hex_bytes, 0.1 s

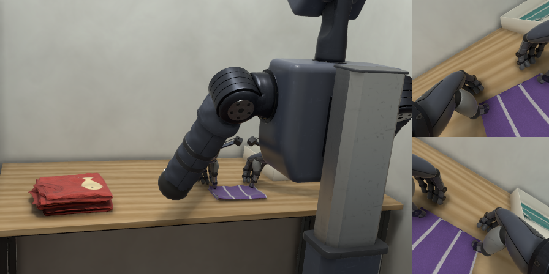R 203 591 1721, -20 98 -4, -33 -3 94, 34, tips 15 22 124, 21 71 126, 4 72 125, -12 72 122, -27 74 109. L 67 590 1680, 19 98 9, 29 3 -96, 35, tips 15 -22 125, 21 -71 125, 4 -72 126, -12 -72 122, -27 -74 109. Base. Camera 610, 2 24 97, 100 -7 0

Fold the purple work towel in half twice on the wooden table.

80D7F77CC8088037E4A3280080080080080080080080080080080080080080080080B8017BC7F97E481EA5C800800800800800800800800800800800800800800800800800800
